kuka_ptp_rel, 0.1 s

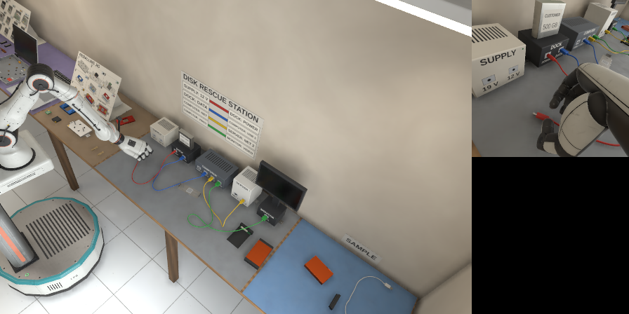R joints 24 35 121 24 -20 25, 625 -234 24, 29 19 -94, 54 -84 0, 11, tips 24 43 155, 25 90 157, 9 61 105, -14 57 94, -30 55 85. Torso joints 564. Base. Camera -63 -1500 1550, 53 43 -73, 71 -70 11

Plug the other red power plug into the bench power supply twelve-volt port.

PTP_REL {A1 -0.03, A2 1.33, A3 -0.56, A4 -1.49, A5 -1.01, A6 1.75}
GRIP(1.6)
SET_thumb({thumb_x 1.0, thumb_y 7.5, thumb_z -2.0})
SET_index({index_x 1.0, index_y -7.2, index_z -3.0})
SET_middle({middle_x 0.8, middle_y 0.0, middle_z -4.2})
SET_ring({ring_x 0.2, ring_y 0.6, ring_z -2.7})
SET_little({little_x -0.4, little_y 0.8, little_z -2.7})
